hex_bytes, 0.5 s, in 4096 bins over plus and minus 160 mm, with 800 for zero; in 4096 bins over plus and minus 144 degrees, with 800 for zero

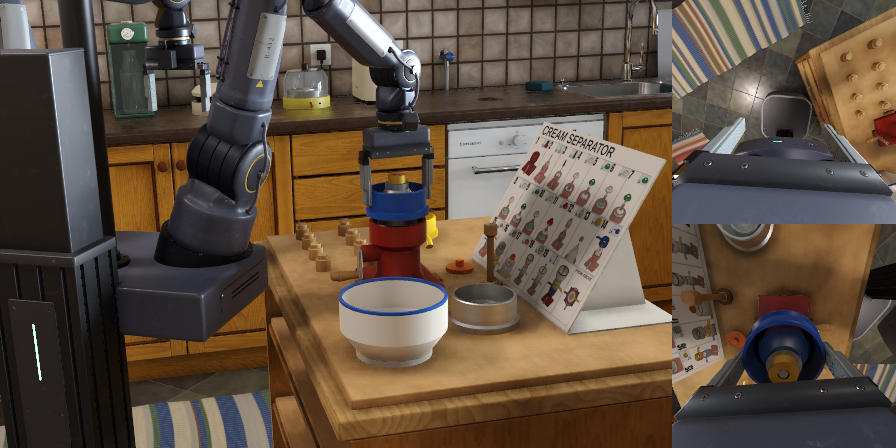R 97 362 1546, 0 100 0, -95 0 -31, 103. L -328 221 1812, 0 100 0, 95 0 -31, 110. Base. Camera 1328, -1 26 97, 100 4 0

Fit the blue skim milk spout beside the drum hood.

7FF7FB8C97FD8027FF1F6805802802800800800000800800800
